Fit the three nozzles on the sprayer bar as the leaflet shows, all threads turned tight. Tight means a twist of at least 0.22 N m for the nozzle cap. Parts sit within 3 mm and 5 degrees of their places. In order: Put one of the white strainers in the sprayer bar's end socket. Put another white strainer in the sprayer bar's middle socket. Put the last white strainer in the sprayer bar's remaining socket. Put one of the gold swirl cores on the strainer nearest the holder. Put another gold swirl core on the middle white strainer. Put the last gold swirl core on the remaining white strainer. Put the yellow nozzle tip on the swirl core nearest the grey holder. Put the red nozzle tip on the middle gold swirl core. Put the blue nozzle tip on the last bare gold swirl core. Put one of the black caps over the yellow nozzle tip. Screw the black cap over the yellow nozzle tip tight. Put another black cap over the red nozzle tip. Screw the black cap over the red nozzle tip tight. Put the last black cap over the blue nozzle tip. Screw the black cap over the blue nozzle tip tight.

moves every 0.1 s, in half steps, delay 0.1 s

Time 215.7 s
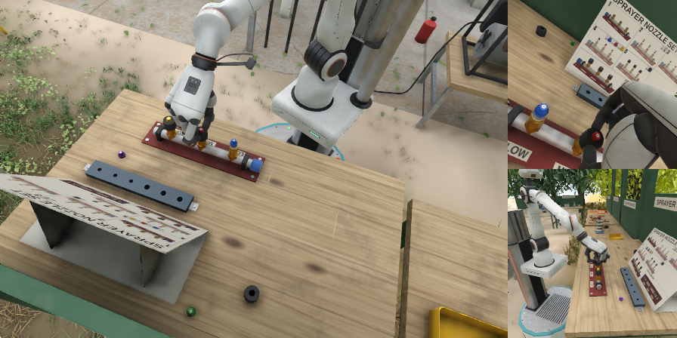C557 R478674386503600500452501412014t524541654i525590656m509562591r486559581l469559573e572573466

R499500504501540502500
R499498504500540500500
R501500504500538500500
R501500504503536501500
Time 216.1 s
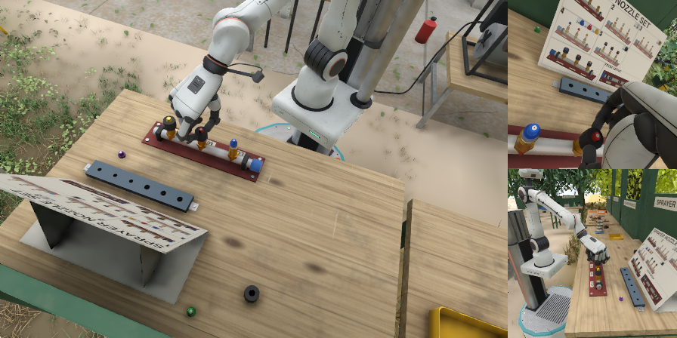C557 R478674386502600500427501432015t524541654i525590657m509563590r486560580l469559573e577573468

R499500504503538501500
R501500504500540500500
R501500504500540500500
R501500504502546499500
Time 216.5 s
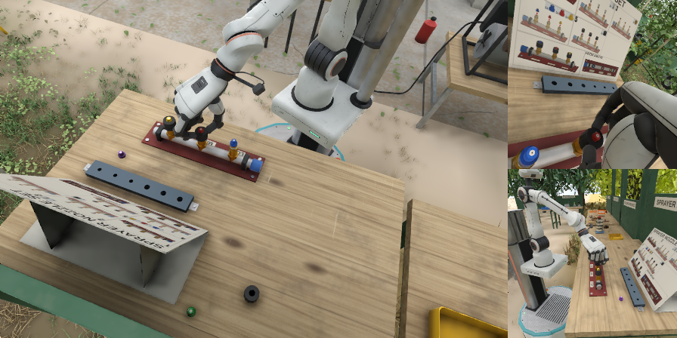C557 R478674386501600500410501456015t524541654i525590657m509563590r486560580l469559573e578573469

R501500504502552499500
R499498504501548502500
R499498504501538502500
R501500504500532500500
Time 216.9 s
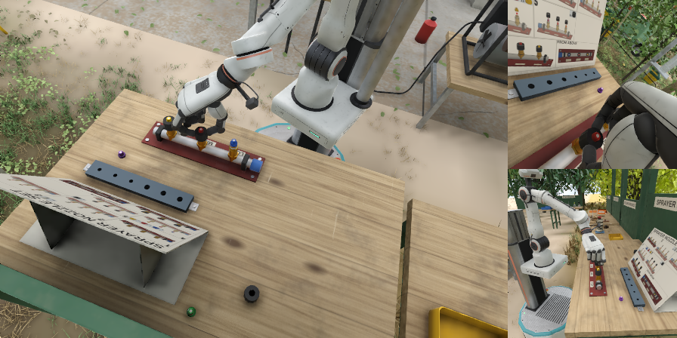C557 R478674387501600500401501490015t524541654i525590657m509563590r486560580l469559573e576573467

R501500504501528497500
R501500504501524497500
R501500504500524500500
R501500504500526500500
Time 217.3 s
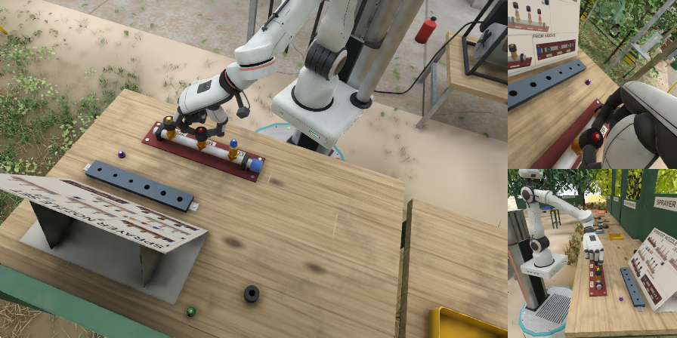C557 R478674387501600500401501512015t524541654i525590657m509563590r486560580l469559573e573573463

R501500504502526499500
R501500504501524497500
R501500504499524498500
R501500504500526500500
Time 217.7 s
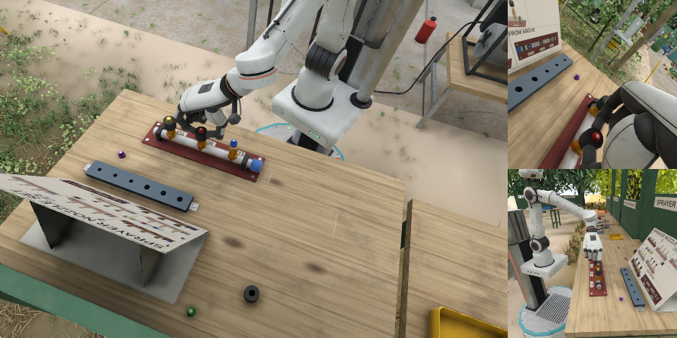C557 R478674387500600500405500530015t524541654i525590657m509563590r486560580l469559573e571574459

R501498504500526500500
R501500504499524498500
R501500504499526498500
R501500504499526498500
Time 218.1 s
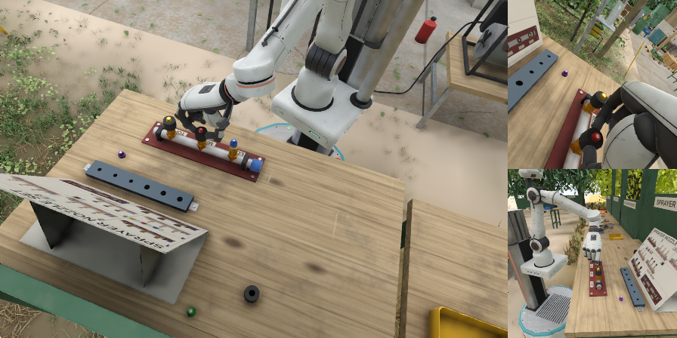C557 R478674387500600500411500546015t524541655i525590657m509563590r486560580l469559573e568575454

R501500504499526498500
R503498503499526498500
R503498503499526498500
R503500503501526497500t505514495m500501499r499501499
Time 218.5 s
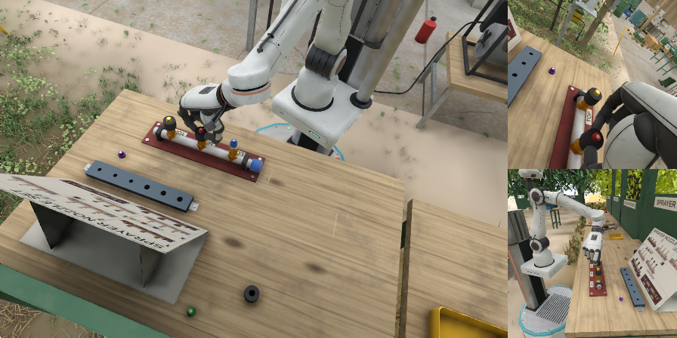C557 R478674386500600500423500564015t522541655i525589657m509563590r486560580l469559573e564576450

R504498505500526500500
R503500503500526500500
R503500503499528498500
R503500503499530498500
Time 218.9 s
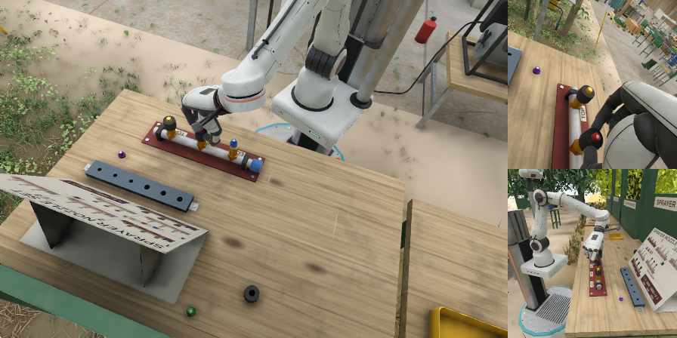C557 R478675387499600500436499577015t522540654i525589656m509564589r485561580l469559572e561578445

R503500503499532498500
R503500501499528498500
R501500502499520498500
R501498502499514498500
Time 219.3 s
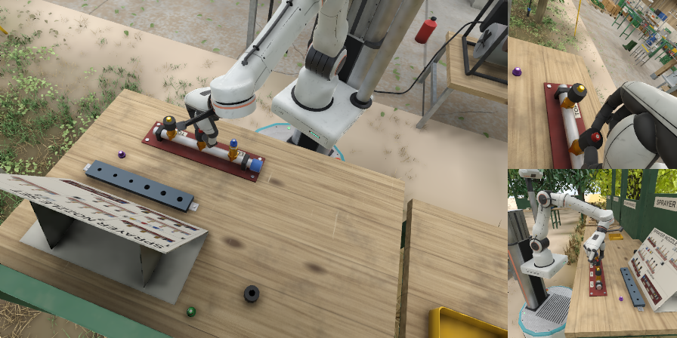C557 R479675387500600500454500589015t521541654i525589656m509564589r485561580l469559572e557580440

R503498501499514498500
R503500501500514500500
R503500501500514500500t508514495i502488494
R501498502500500500500
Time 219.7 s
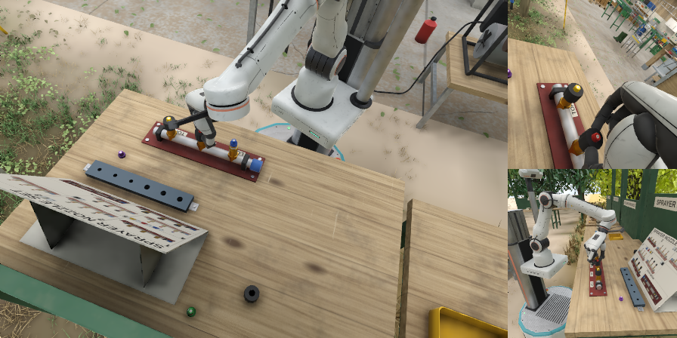C557 R479675387500600501462500593015t520541654i525589656m509564589r485561580l469559572e555582438

hold
R501498502
hold
hold
Ri502489495
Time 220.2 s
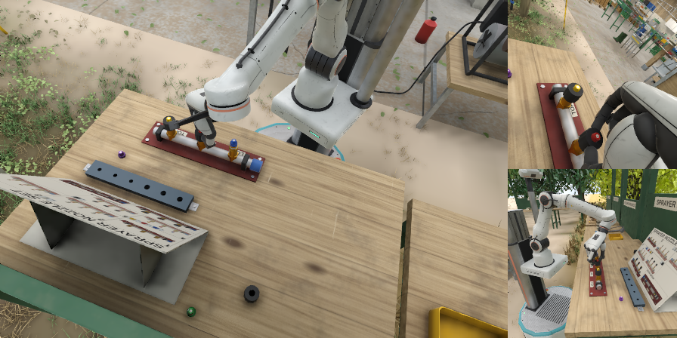C557 R479675387500600501461499592015t521541654i525589656m509564589r485561580l469559572e556582438

Rt504506498i501494498
Rt500499500i500499500
Ri500501500
Rt500499500i499502500
Rt500498500i499502500
Rt500497500i499503500
